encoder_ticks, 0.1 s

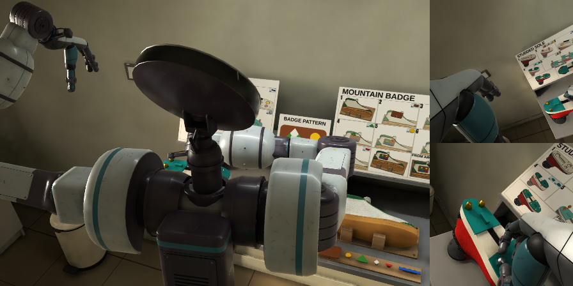R joints 78 11 -88 104 34 -83 76, 578 228 211, 0 -1 -100, 95 31 0, 5, tips 17 40 133, 33 75 135, 9 56 92. L joints -3 90 57 114 93 -96 24, 454 521 682, 0 0 -100, -100 0 0, 119, tips 21 14 152, 30 -130 154, 6 -130 154. Torso joints 558. Base. Camera -634 -244 1216, 79 26 -56, 24 -97 -10
2941,2175,1047,3236,2433,1098,2908,5,17,40,133,33,75,135,9,56,92,2011,3068,2693,3349,3104,950,2324,119,21,14,152,30,-130,154,6,-130,154,558,0,0,2048

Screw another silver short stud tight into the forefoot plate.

2941,2175,1047,3236,2433,1099,2908,8,24,38,134,27,78,136,9,55,93,2011,3068,2692,3349,3104,951,2324,119,21,14,152,30,-130,154,6,-130,154,558,0,0,2048
